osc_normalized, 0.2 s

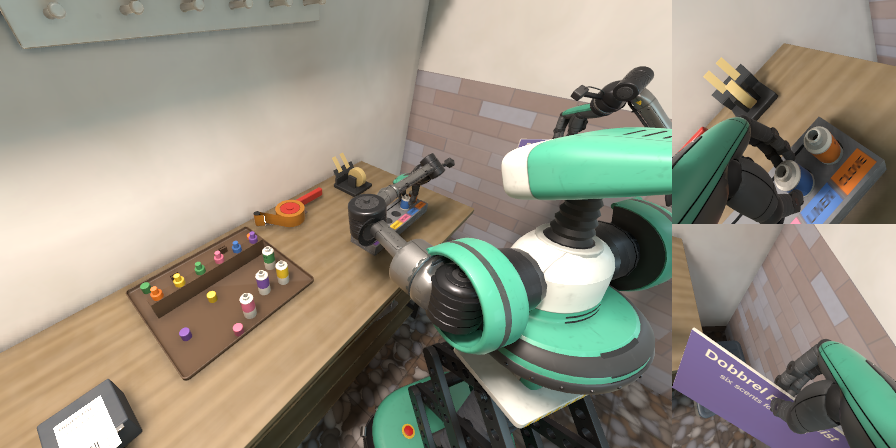R 395 -394 342, 0 0 -100, 94 -33 0, 0, tips 15 39 124, 23 53 126, 5 52 125, -10 43 56, -22 42 51. L 611 -38 79, 2 -4 -100, -99 -17 -1, 31, tips 15 -21 124, 24 -66 126, 6 -67 125, -10 -43 56, -22 -41 51. Base. Camera -177 538 717, 72 -27 -63, -34 -94 2

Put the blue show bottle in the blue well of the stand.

[0.000, 0.000, 0.000, 0.000, 0.000, 0.000, 1.00, 0.000, 0.000, 0.000, 0.000, 0.000, 0.000, 0.000, 0.000, 0.000, 0.000, 0.000, 0.000, 0.000, 0.000, 0.000, -0.003, 0.002, 0.009, 0.000, 0.000, 0.000, 0.28, -0.001, 0.007, 0.000, 0.000, -0.009, 0.000, 0.000, -0.009, 0.000, 0.000, 0.000, 0.000, 0.000, 0.000, 0.000, 0.000, 0.000, 0.000]
